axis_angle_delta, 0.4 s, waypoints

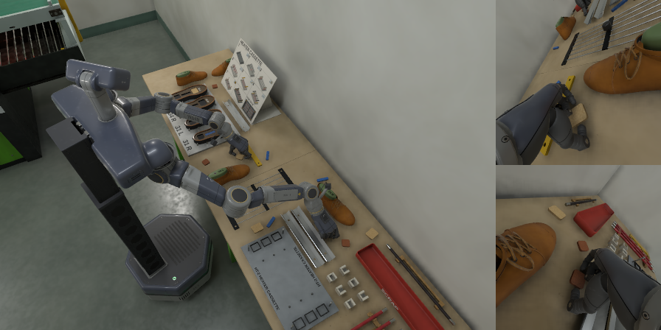R 492 -707 846, 0 -2 -100, 0 -100 2, 26, tips 16 19 106, 16 75 108, 6 43 74, -10 40 66, -21 39 59. L 502 -147 847, 1 -2 -100, -43 90 -2, 29, tips 16 -17 107, 16 -77 108, 6 -43 74, -10 -40 66, -21 -39 59. Base. Camera -151 -968 2129, 40 47 -79, 74 -67 -2

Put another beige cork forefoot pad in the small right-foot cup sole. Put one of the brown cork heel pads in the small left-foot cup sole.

right position: -0.1 0.0 -0.2; rotation: -0.77 -0.42 -0.48 0.1; gripper: 2.0; thumb: 0.1 0.4 0.0; index: 0.1 -0.5 0.0; middle: 0.0 0.0 0.0; ring: 0.0 0.1 -0.1; little: -0.1 0.0 0.0
left position: 0.0 0.1 -0.2; rotation: 0.83 0.00 0.56 0.1; gripper: 2.0; thumb: 0.1 -0.7 0.0; index: 0.1 0.5 0.0; middle: 0.0 0.0 0.0; ring: 0.0 0.0 0.0; little: 0.0 0.0 0.0
base: 0.0 0.0 0.0
